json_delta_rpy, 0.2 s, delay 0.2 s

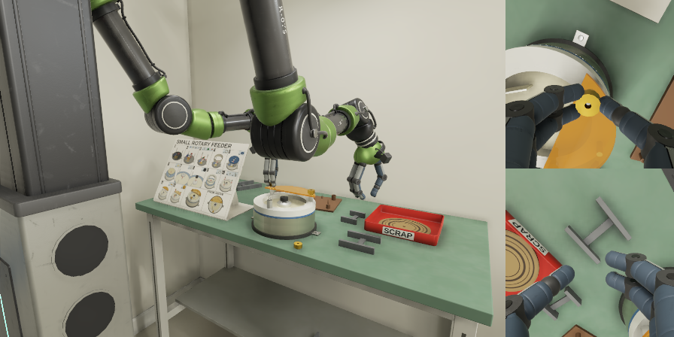R 610 -265 159, 0 -1 -100, -82 57 0, 30, tips 0 -24 145, 12 24 147, -12 23 147. L 634 78 138, -7 -2 -100, 95 31 -7, 14, tips 0 17 146, 12 -14 146, -12 -15 146. Base. Camera -271 -496 409, 79 58 -20, 59 -81 -1

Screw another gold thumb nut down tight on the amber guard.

{"left": {"grip": 0.00}}
